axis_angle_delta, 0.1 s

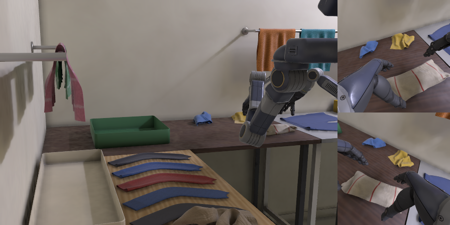R 550 -81 106, -12 33 -93, 99 14 -8, 96, tips 15 -13 123, 21 105 125, 4 106 126, -13 107 121, -29 104 102. L 543 69 101, -2 -38 -93, -99 -15 8, 96, tips 15 12 123, 21 -106 124, 4 -106 125, -13 -107 122, -28 -105 102. Base. Camera -1116 980 468, 95 -25 -19, -26 -97 0

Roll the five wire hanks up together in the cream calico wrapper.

right position: 0.6 0.7 -0.9; rotation: 0.49 -0.80 0.34 1.5; thumb: 0.0 0.0 0.0; index: 0.0 0.2 0.0; middle: 0.0 0.0 0.0; ring: 0.0 0.0 0.0; little: 0.0 0.0 0.0
left position: 0.5 -0.6 -1.0; rotation: 0.07 -1.00 0.00 1.5; thumb: 0.0 0.0 0.0; index: 0.0 0.0 0.0; middle: 0.0 0.0 0.0; ring: 0.0 0.0 0.0; little: 0.0 0.0 0.0
base: 0.0 0.0 0.0
